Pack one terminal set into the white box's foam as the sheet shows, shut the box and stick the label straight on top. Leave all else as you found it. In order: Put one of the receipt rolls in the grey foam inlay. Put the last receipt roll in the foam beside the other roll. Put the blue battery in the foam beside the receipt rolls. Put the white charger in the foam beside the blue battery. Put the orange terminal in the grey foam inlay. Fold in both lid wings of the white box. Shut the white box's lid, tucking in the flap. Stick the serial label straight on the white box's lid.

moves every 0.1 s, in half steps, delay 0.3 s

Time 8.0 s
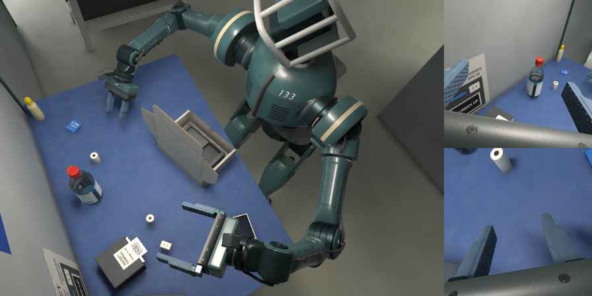C563 R426760411475577441419518557053e482729508 L490676292408524531535516592110e588716296

R472500415522502503500e454546373
R460498411523504506500e452520366
R457496420523504508500
R474494453513502506500
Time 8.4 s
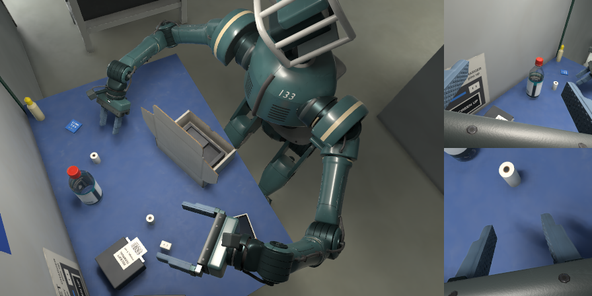C563 R423761396475584451420511559053e471735490 L490676292408524531535516592110e588716296

hold
hold
hold
R491528489
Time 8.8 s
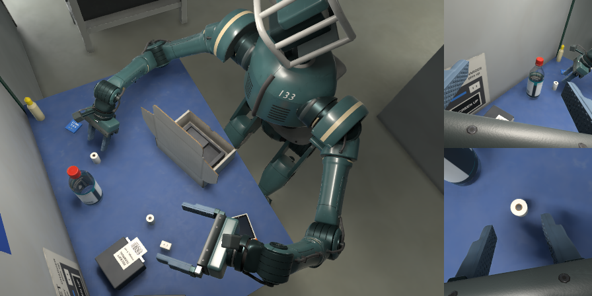C563 R416761382471589463421500562053e463737467 L490676292408524531535516592110e588716296

R484556480
R482564477
R482556479497500501500
R485546482
